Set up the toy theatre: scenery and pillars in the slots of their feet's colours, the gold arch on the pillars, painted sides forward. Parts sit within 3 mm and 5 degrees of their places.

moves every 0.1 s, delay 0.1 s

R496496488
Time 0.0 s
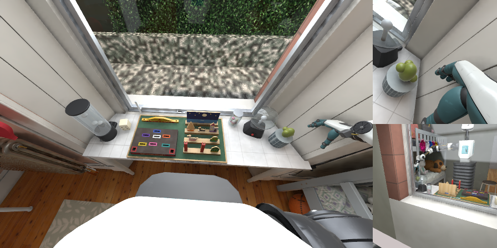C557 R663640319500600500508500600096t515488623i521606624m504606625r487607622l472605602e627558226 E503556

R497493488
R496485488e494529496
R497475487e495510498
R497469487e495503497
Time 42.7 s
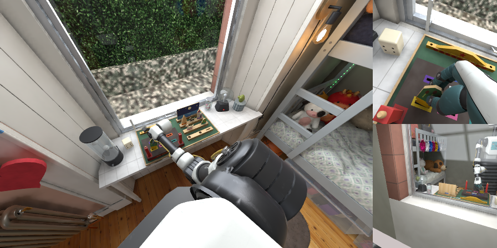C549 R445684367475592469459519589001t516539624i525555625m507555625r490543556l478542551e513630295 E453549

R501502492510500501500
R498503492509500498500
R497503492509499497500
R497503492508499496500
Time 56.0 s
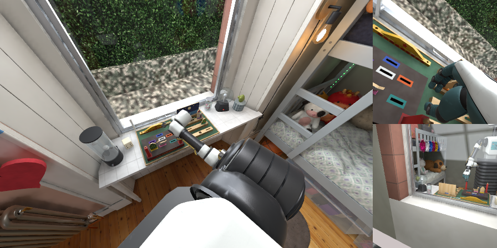C549 R487666385500600501462499592026t515526624i524567626m506567625r490540566l479539559e543629298 E453549

R552501520500502500500
R553502517
R554502516500502500500
R555501515
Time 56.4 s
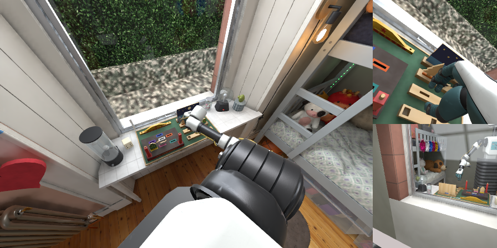C549 R508666393500600501463499593026t515526624i524567626m506567625r490540566l479539559e564617306 E453549

R553500514
R551500513500501500500
R546500512
R536500509
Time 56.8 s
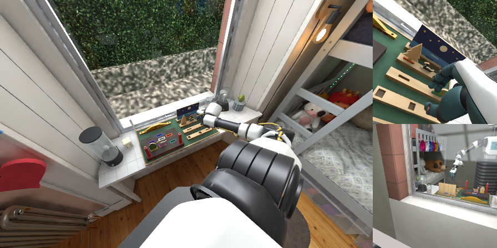C549 R531666399500600501465499594026t515526624i524567626m506567625r490540566l479539559e583593312 E453549

R524500506
R511500503
hold
hold
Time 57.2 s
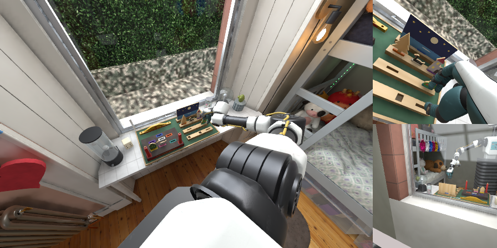C549 R538666401500600501465499594026t515526624i524567626m506567625r490540566l479539559e586586315 E453549

hold
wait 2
R499502499
hold
R499501499
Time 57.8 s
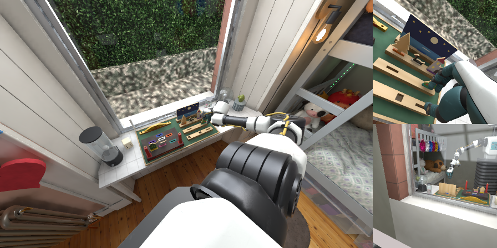C549 R538666401500600501465499594026t515526624i524567626m506567625r490540566l479539559e585586314 E453549

hold
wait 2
B503495506
B510485521
B518473537
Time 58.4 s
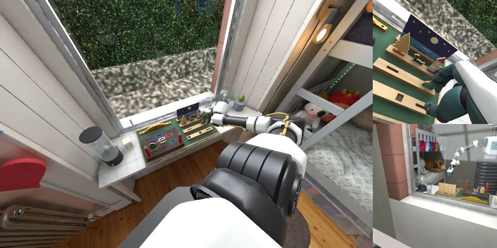C549 R538665402500600501465499594026t515526624i524567626m506567625r490540566l479539559e585587319 E453549

B521467545
R498506507499501500500 B519469540
R499503502 B512481524
hold
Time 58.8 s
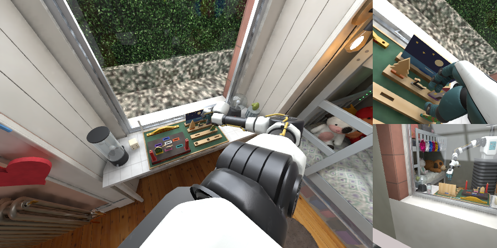C549 R538667401499600500466500594026t515526624i524567626m506567625r490540566l479539559e584588313 E453549

hold
hold
R505491487
R508495494499501499500
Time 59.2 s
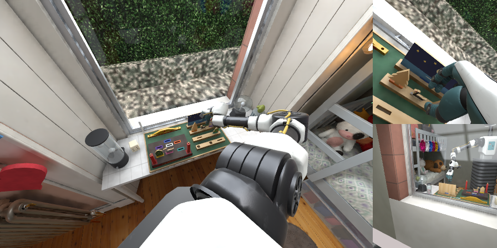C550 R535666397500600501465499594026t515526624i524567626m506567625r490540566l479539559e586582310 E453549

hold
R503498498
hold
hold
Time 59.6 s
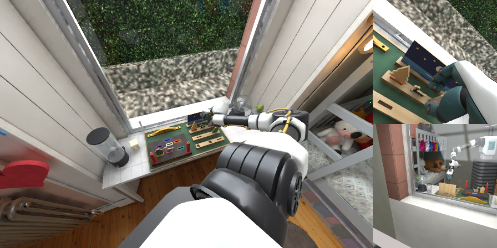C550 R536666398501600500466501594026t515526624i524567626m506567625r490540566l479539559e586582312 E453549

hold
R503497496
R506496501
R511495507
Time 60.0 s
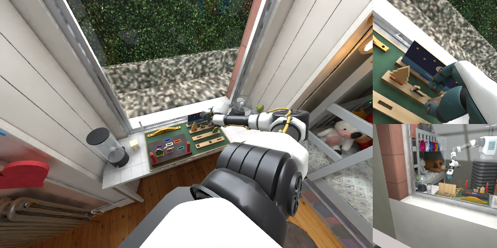C550 R537666398501600500466501594026t515526624i524567626m506567625r490540566l479539559e586581312 E453549

R519495515500501500500
R525495522501502500500
R528498522
R528500519501501500500
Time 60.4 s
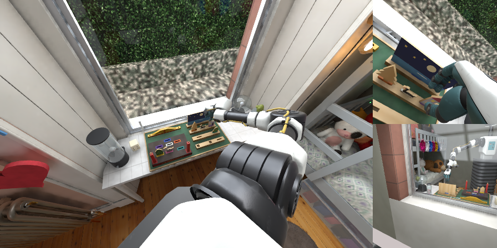C550 R543665405500600499467501594026t515526624i524567626m506567625r490540566l479539559e584583313 E453549

R523502512
R516503506
R509501500
hold
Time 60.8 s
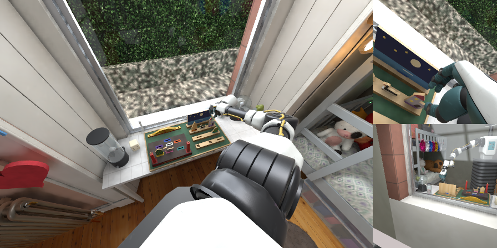C550 R552667413500600500467500594026t515526624i524567626m506567625r490540566l479539559e580588314 E453549

hold
hold
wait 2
R502496496
R502495496
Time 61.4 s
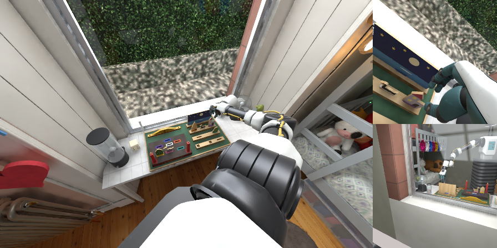C550 R552667413500600500467500594026t515526624i524567626m506567625r490540566l479539559e580588314 E453549

hold
hold
hold
R501506495t500505500i500494500m500495500
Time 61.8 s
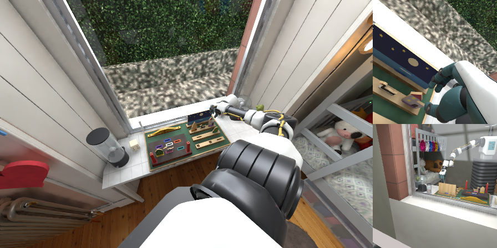C550 R553667413500600500467500594026t515526624i524567626m506567625r490540566l479539559e580588315 E453549

R501515495
R499524495500501500500t500505500i500494500m500495500
R499528496t500504500i500494500m500495500
R499532496501501499500t500504500i500494500m500495500
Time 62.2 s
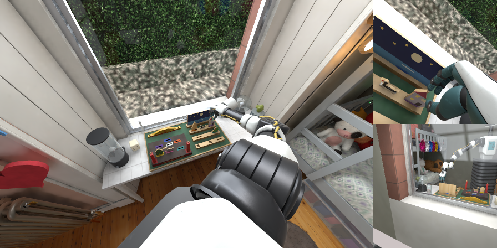C550 R552674413500600500468500595015t515531624i524561626m506562625r490540566l479539559e576595314 E453549

R499530495501501499500t500504500i500494500m500495500
R499524495t500505500i500494500m500495500
R500516495t500505500i500495500m500495500
R500507495t500501500i499498499m500494500
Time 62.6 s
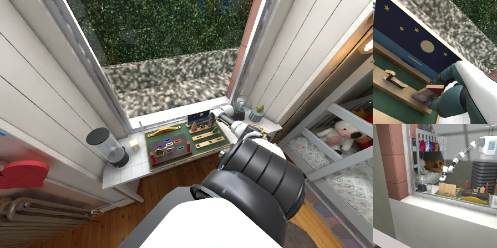C550 R552686413500600500468500595004t515536625i524554626m506556626r490540566l479539559e566605313 E453549

Rt500505498i499495498m500498498
Rt501512495i498493497m500496497r500500497l500500498
Rt502520493i498491497m499494496
R501497495500500500500t502520493i497490496m499493496r500500497l501500497
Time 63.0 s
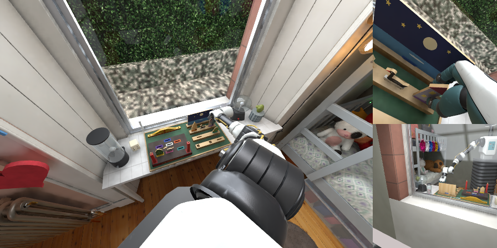C550 R552688413500600500468500595002t515537624i524553626m506554625r490540564l479539558e563607314 E453549

Rt502519493r500500497
Rt502518493m500492496l501501498
R500497494i497489496r500500497l500500498
Rr500500497l500500498
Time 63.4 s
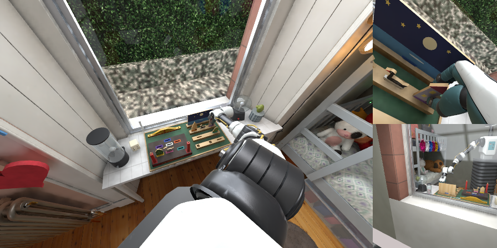C550 R552688413500600500468500595001t515537624i524553626m506554625r491540561l479540555e563606314 E453549

hold
R500492495r499501497l500501498
R500484495
R497473493
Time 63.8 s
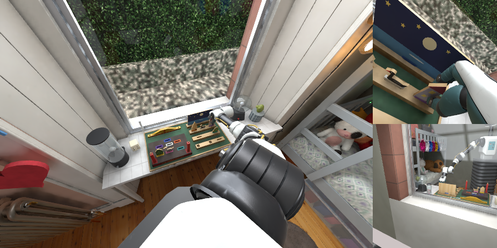C550 R552687413500600500468500595001t515537624i524553626m507554625r490541558l479540553e564606314 E453549

R492465488498501499500r500501498l500501499
R482462481495501499500
R471462476492501499500
R462469472490501500500
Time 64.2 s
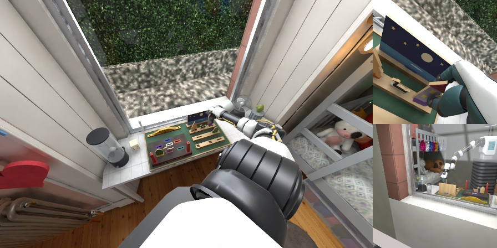C550 R547674409501600495469505595001t515537624i524552626m507554625r490542556l478541551e575598312 E453549

R456476472489501500500
R452485472488501500500
R449492473488500500500
R447498474488500500500
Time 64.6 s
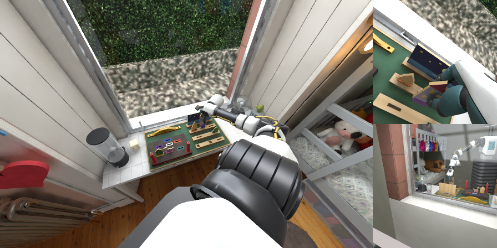C550 R526666397501598478470521593001t515537624i524552626m507554625r490542556l478541551e574598313 E453549

R446502475489500500500
R446506476489501500500
R447509477489501500500
R447510479488500500500
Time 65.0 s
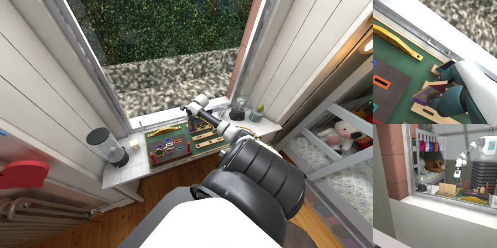C550 R505668388500593463470535589001t515537624i524552626m507554625r490542556l478541551e554614312 E453549

R446511480488500500500
R446511480490500499500t504518493r500501500l500500499
R446512480492500499500
R447513481495500500500
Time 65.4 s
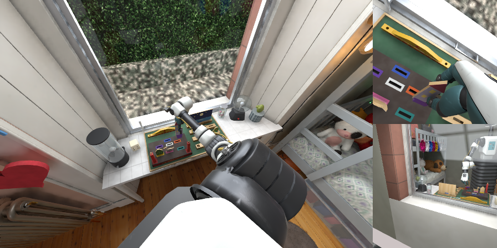C550 R483672380500587450470548583001t515538624i524552626m507554625r490542556l478541551e529621311 E453549

R447513482
R447513482
R449513483
R456512485
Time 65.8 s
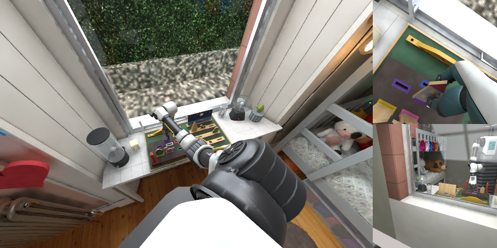C550 R464676375500586448470549582001t515538624i524553626m507554625r490543556l478541551e514621308 E453549

R468509488
R482505493
R493502496
hold
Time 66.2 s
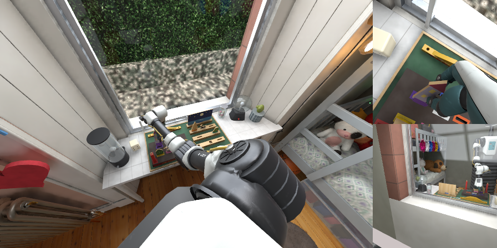C550 R452680372500586448470549582001t515538624i524553626m507554625r490543556l478541551e502620305 E453549

hold
hold
R500500498
R500502498500502500500
R500504499500503500500
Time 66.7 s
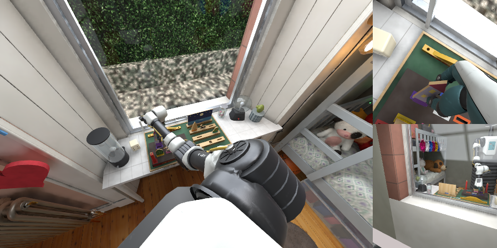C550 R452680372500586449471549582001t515538624i524553626m507554625r490543556l478541551e501620305 E453549

R500506499501504500500
R500506499501504500500
R500506498501504500500
R499505500
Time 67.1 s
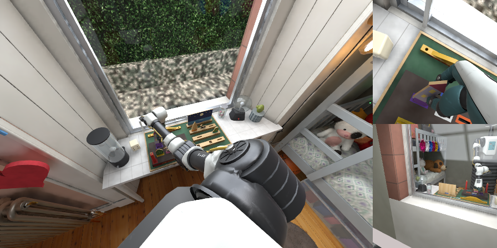C550 R452682372497586449474549583001t515538624i524553626m507554625r490543556l478541551e501620305 E453549

R499504501
R500503502
R500502502
R502500499503501501500
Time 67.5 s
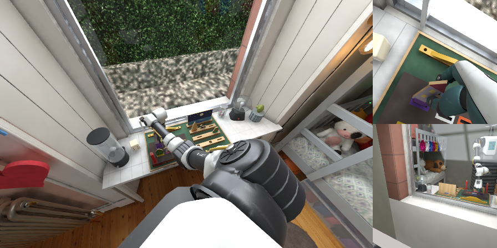C550 R452684373496586449476548584001t515538624i524553626m507554625r490543556l478541551e500619306 E453549

R503498495507501502500
R505498492510500503500
R504497491510500504500
R505497491510500504500
